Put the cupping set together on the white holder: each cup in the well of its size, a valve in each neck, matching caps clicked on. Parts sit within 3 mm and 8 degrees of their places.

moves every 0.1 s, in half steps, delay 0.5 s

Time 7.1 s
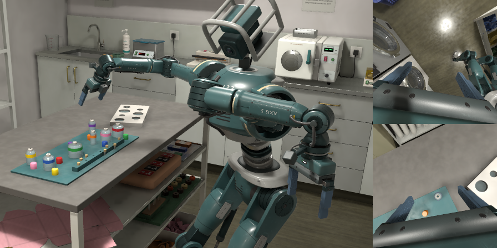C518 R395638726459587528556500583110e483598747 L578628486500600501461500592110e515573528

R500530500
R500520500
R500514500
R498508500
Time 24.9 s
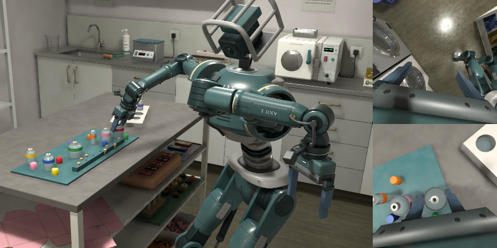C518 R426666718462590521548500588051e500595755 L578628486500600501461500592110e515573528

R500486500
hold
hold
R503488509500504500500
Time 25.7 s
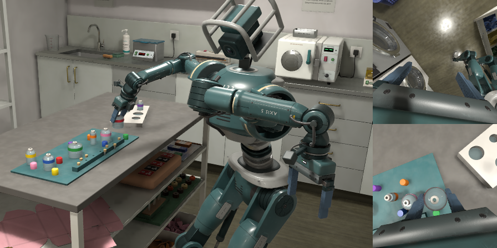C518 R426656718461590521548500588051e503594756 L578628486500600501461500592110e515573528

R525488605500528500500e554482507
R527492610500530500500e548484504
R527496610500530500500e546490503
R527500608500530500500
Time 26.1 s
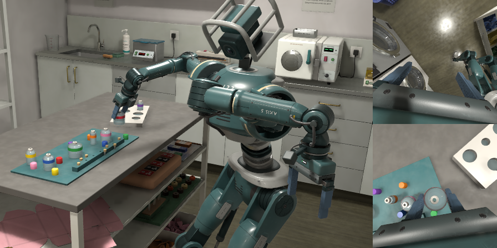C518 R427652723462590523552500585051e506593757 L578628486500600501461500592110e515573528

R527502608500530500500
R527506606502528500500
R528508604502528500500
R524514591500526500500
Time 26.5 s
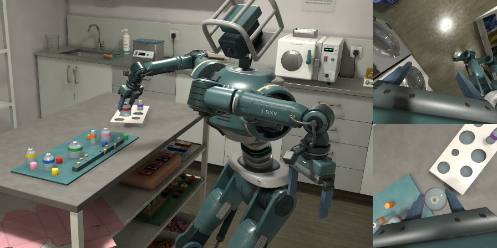C518 R432648744468590530568500573051e518591758 L578628486500600501461500592110e515573528

R522518579500522498500
R516524561502516500500e496510501
R511528546502512500500
R507530530500508500500
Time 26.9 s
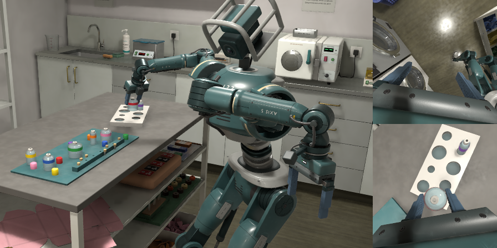C518 R438649767475590536583501556051e525589758 L578628486500600501461500592110e515573528

R505532517500504500500
R501526506500502500500
R500516502
hold
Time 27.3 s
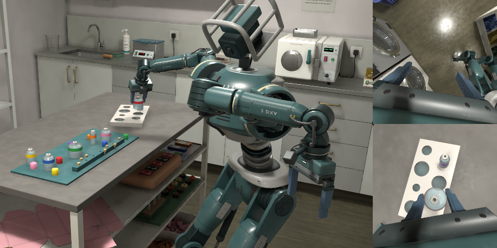C518 R442653785482590540591500542051e526589758 L578628486500600501461500592110e515573528

R500504500
hold
hold
hold
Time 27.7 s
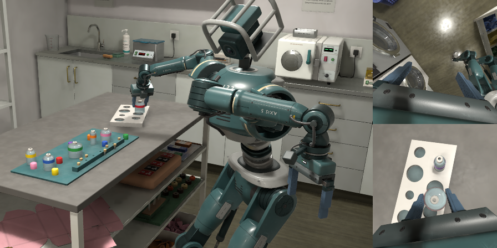C518 R443659789483590540592500538051e524590759 L578628486500600501461500592110e515573528

R493500515
R487504528
R487506528
R493506517
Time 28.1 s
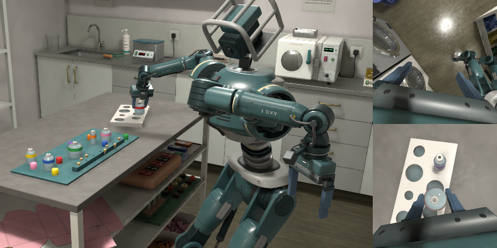C518 R443661789483590540592500538051e524590759 L578628486500600501461500592110e515573528

R499508508
R500512502
R498514502
R500512500
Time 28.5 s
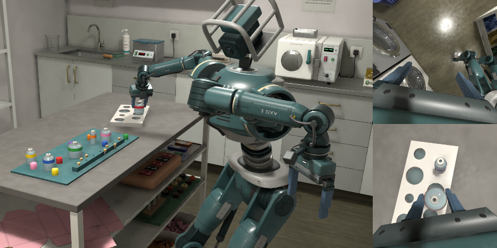C518 R442661792483590540592500538051e522591759 L578628486500600501461500592110e515573528

R500510500
R500506500
hold
hold
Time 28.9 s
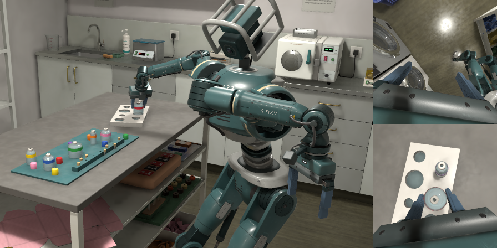C518 R441663795483590540592500538051e520591759 L578628486500600501461500592110e515573528

hold
R500500500500500500515
hold
hold
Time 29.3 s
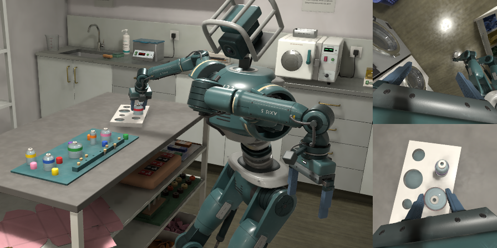C518 R441665795483590540592500538051e519591758 L578628486500600501461500592110e515573528

hold
hold
hold
R500484500
R498466498
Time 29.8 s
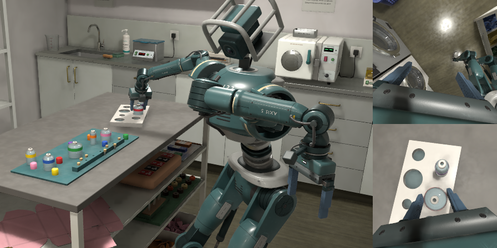C518 R441665795483590540592500538062e519591758 L578628486500600501461500592110e515573528

R498446488500496500500
R492436472500492500497e518498501
R485442445500484502500
R475458417502476502500
R472474400502472500500
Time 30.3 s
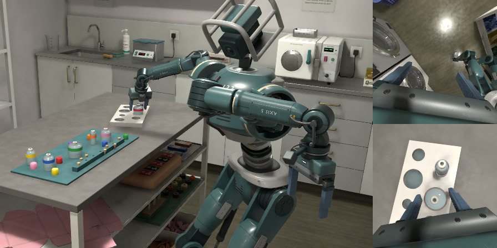C518 R441664795483590540592500538066e520591759 L578628486500600501461500592110e515573528

R470486396502470500500
R470494396502470502500
R470498396500470502500e484512501
R469498394500470502500
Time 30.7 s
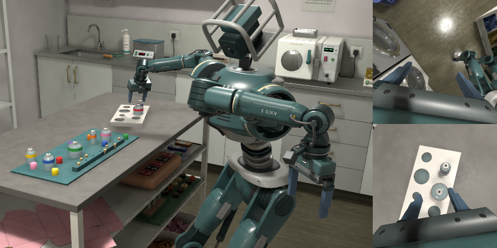C518 R439652788480590539590501544063e523590759 L578628486500600500461500592110e515573528

R469500394502470502500
R471502394502470500500
R471500394500470500500
R471500394500470502500
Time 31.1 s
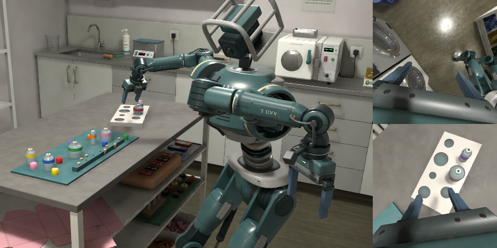C518 R433648767471589536578501562063e523589758 L578628486500600500461500592110e515573528

R471500394502470502500
R473504394502470502500
R472506398502470502500
R476508409500474500500
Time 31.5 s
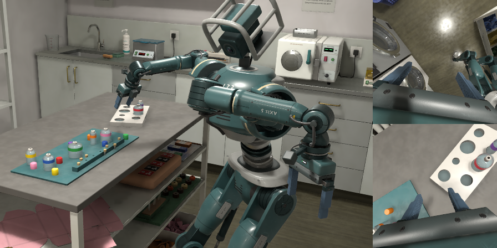C518 R427648744463588529562501578063e516591758 L578628486500600500461500592110e515572528

R480510422500478500500
R484512437500482502500
R486514449500486502500
R491518466500490502500
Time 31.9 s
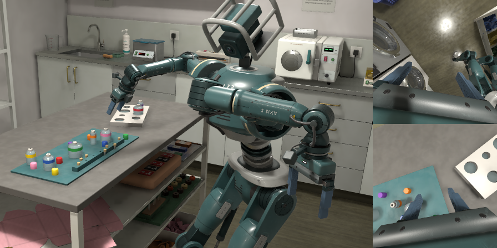C518 R421648721456587521543500590063e504594756 L578628486500600501461500592110e515572528

R495520481500494500500
R497518491
R498514498
hold
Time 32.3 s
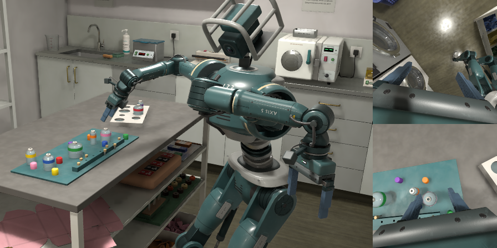C518 R417650704453587513527500596063e493597752 L578628486500600501461500592110e515572528

R502504502
hold
R500502500
hold
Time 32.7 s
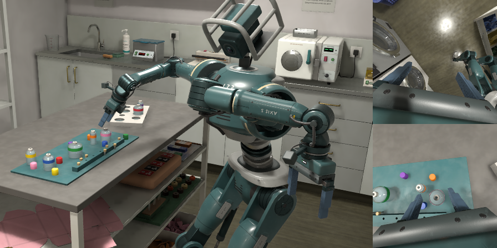C518 R415654699452587511522500597063e489598750 L578628486500600501461500592110e515572528

hold
R502520500
R502542500
R500550500
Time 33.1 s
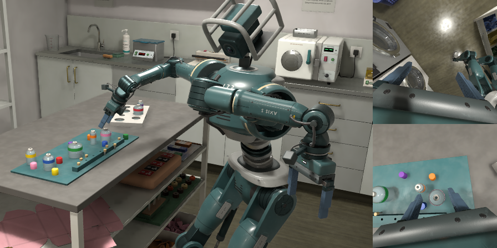C518 R416655699452587511522500597063e489598750 L578628486500600501461500592110e515572528

R500544500
R500528500
R500512500
R500504500
hold
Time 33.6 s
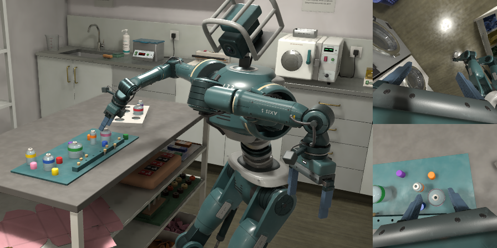C518 R416659699452587511523500597063e489599750 L578628486500600501461500592110e515572528

hold
R500500500502498500470
hold
R500500500500500500500
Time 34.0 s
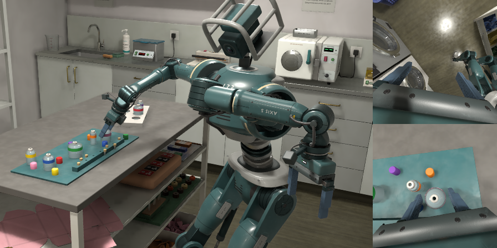C518 R416666699452587511523501597063e488600749 L578628486500600501461500592110e515572528

hold
hold
hold
R500498500
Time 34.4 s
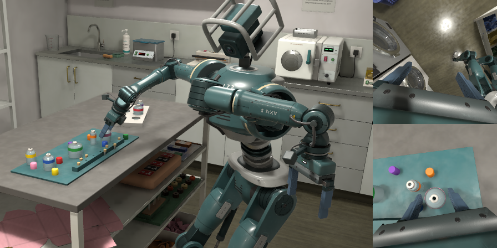C518 R416666699452587511522500598059e488600749 L578628486500600501461500592110e515572528

R500486500
R500470500
R500452500
R500446498
R502464500
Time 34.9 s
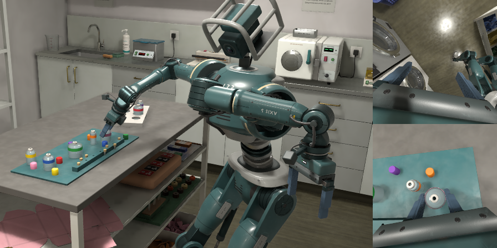C518 R416666699452587511522500598047e488600749 L578628486500600501461500592110e515572528

R500486500
hold
hold
R502486511500502500500
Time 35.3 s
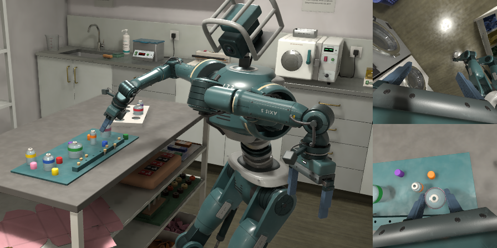C518 R416659699451587511522500598047e489599750 L578628486500600501461500592110e515572528

R504474523500504500500
R510468552500506500500e541488519
R513472579500508500500e560486528
R518480600498512500500e573482526
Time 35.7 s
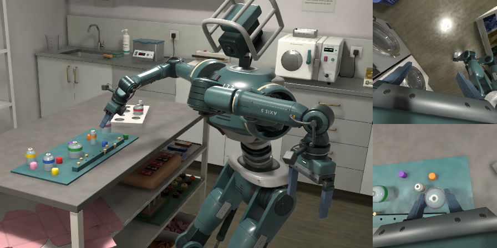C518 R416655699452587511522500598047e489599750 L578628486500600501461500592110e515572528

R518488610500514500500e573478522
R520496615500514500500e574478518
R520500613500514500500e567482513
R520504613500514500500e558484507
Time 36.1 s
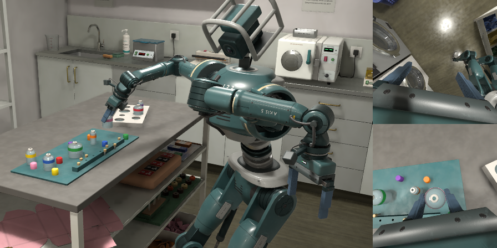C518 R417650707452587513525500597047e494597752 L578629486500600501461500592110e515573528

R520508611502514500500e548486504
R518512598502512500500e536490502
R516518586500510500500e528498503
R513526569500508500500e516498501
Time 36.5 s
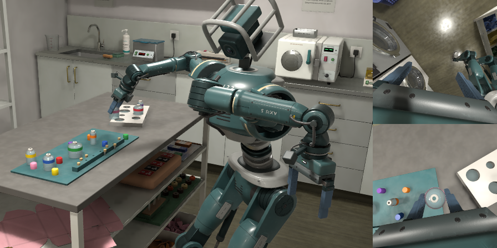C518 R421648730453587517535501594047e509593757 L578628486500600501461500592110e515573528

R510530552500506500500e508496499
R507534532502504500500e498504500
R503532519e494506501
R501526508500502500500e492504501
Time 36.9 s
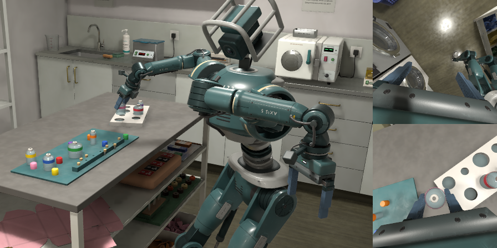C518 R425650752455587521543500590047e520590758 L578628486500600501461500592110e515573528

R500516502e494498499
R500508498
R500504498
hold
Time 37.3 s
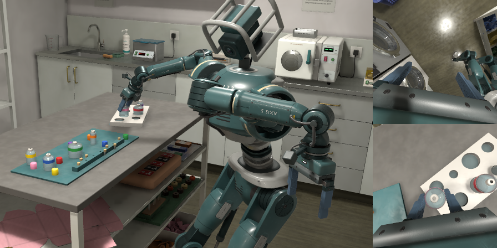C518 R426657762456586524547500588047e523590758 L578628486500600501461500592110e515573528

hold
hold
R482502509
R467504517
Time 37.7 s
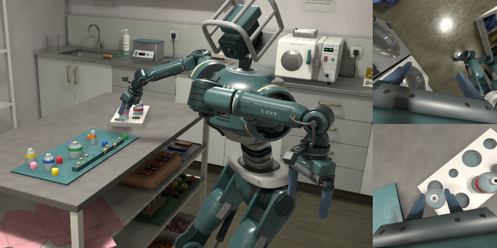C518 R426660762456587524548500588047e522590758 L578628486500600501461500592110e515573528

R467506517
R478506511
R491506507
R497510504
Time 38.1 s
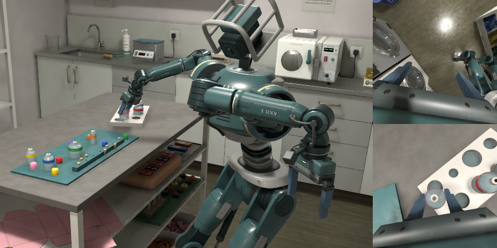C518 R426660763456587524548500588047e522590758 L578628486500600501461500592110e515573528

R500514500
R500514500
R500510500
R500506500
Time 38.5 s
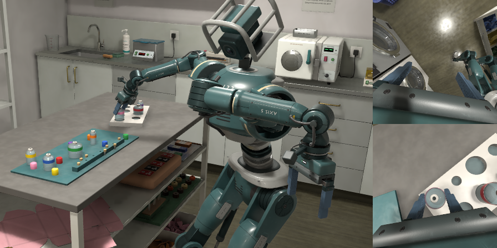C518 R420662766456587524548500588047e516592758 L578628486500600501461500592110e515573528

hold
hold
hold
R500500500500500500515
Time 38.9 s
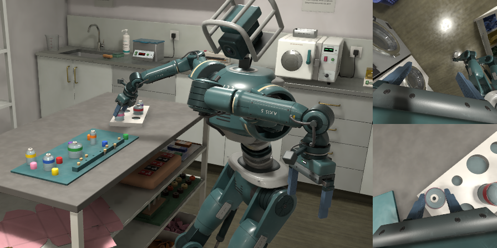C518 R420664766456587524548500588047e515592758 L578628486500600501461500592110e515573528

hold
hold
hold
hold
hold
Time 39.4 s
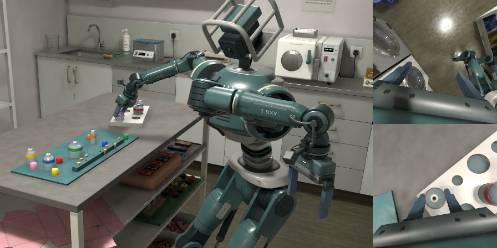C518 R420665766456587524548500588047e514592758 L578628486500600501461500592110e515573528

R500484498
R501466496
R498444488500498500500
R493434470500498500482
R486442439500496500500
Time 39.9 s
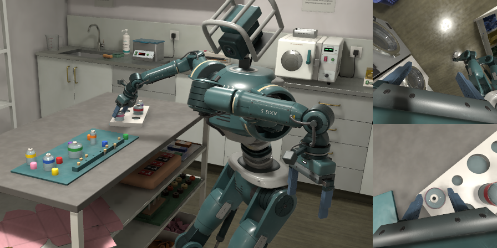C518 R420665766456587524548500588062e514592758 L578628486500600501461500592110e515573528

R480458410500494500500e478512498
R477476395500494500500
R473486392500492500500
R475494393500492500500
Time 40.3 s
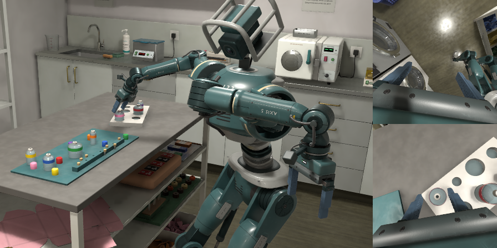C518 R420656764456586523547500588061e516591758 L578628486500600500461500592110e515573528

R475496393500492500500
R475500391498492500500
R475502391498492500500
R477504393500494500500
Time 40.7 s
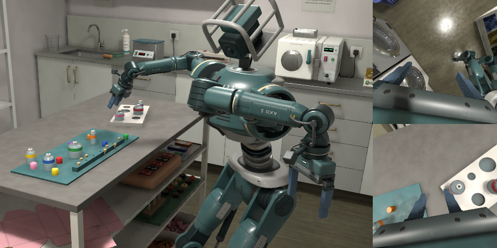C518 R415648745455586522543500590044e512592758 L578628486500600500461500592110e515573528

R479506395500494500500
R479506405500494500500
R481510418500494500500
R484514435500494500500
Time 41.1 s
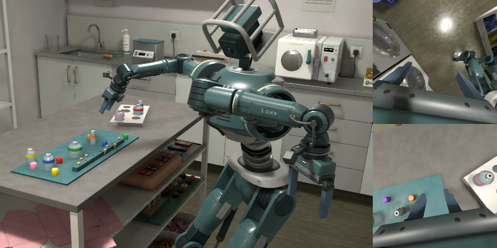C518 R410648722454587518538500593044e499596755 L578628486500600501461500592110e515573528

R488516449
R493518466500498500500
R495520479500498500500
R497518491
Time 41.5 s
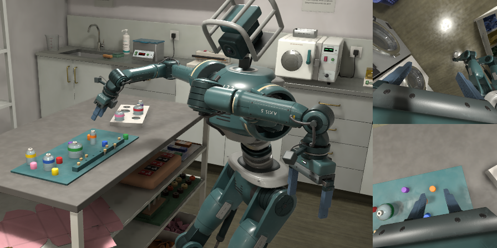C518 R406649700453587517533500594044e484600747 L578628486500600501461500592110e515573528

R500514498
R500508500
R500504500
hold
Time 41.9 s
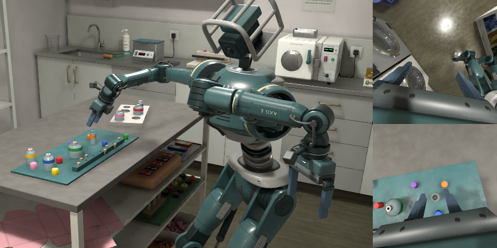C518 R404652691453587516531500595044e476604741 L578628486500600501461500592110e515573528

hold
hold
R500520502
R500542502e500504500
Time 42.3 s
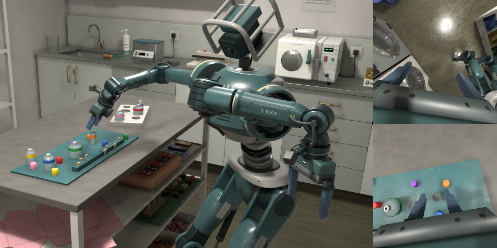C518 R404655690453587515531500595044e476604741 L578628486500600501461500592110e515573528

R500550500e498506498
R500542500e498506498
R500528500e498506498
R500514500e500504500
Re500502500
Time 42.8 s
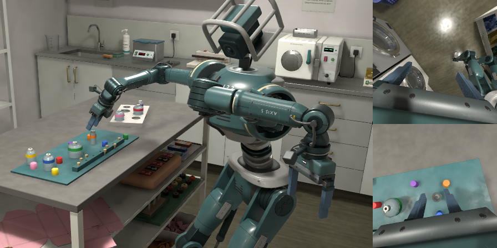C518 R404657690453587515531500595044e476605741 L578628486500600501461500592110e515573528

hold
R500500500500500500470
hold
hold
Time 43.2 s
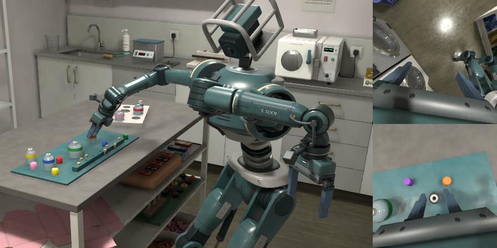C518 R404665690453587515531500595044e475606740 L578628486500600501461500592110e515573528

hold
hold
hold
R500498500
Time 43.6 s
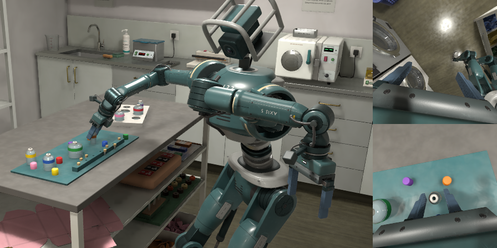C518 R404666690453587515531500595041e475606740 L578628486500600501461500592110e515573528

R500486500
R500470500
R500454500
R500446498
R500462500
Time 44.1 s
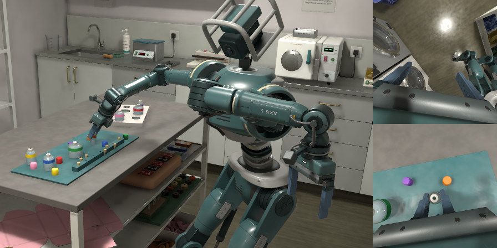C518 R404666690453587515531500595026e475606740 L578628486500600501461500592110e515573528

R500486500
hold
hold
R501484506
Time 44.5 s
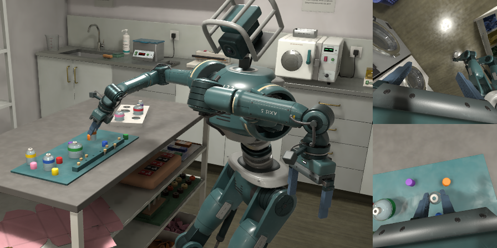C518 R404660690453587515531500595026e476605741 L578628486500600501461500592110e515573528

R504466515
R512456540500502500500
R518456566500504500500
R524464591500506500500
